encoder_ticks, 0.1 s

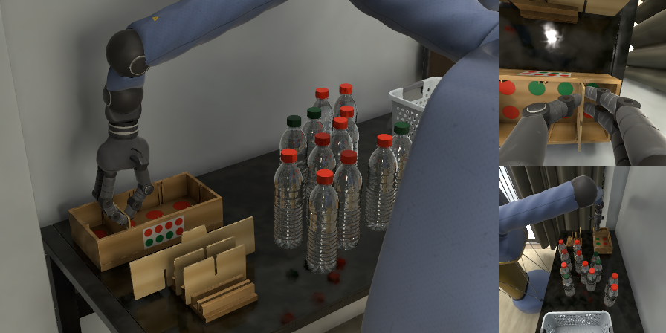R joints 107 4 -115 86 -62 17 91, 801 159 855, 3 9 -100, 14 99 9, 1, tips 0 -12 176, 15 11 178, -15 11 178. Torso joints 597. Camera -353 852 1643, 65 -60 -46, -68 -73 -2
3266,2098,739,3027,1344,2245,3087,1,0,-12,176,15,11,178,-15,11,178,597

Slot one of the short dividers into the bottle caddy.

3266,2099,739,3027,1345,2243,3087,6,0,-16,176,15,14,178,-15,14,178,597
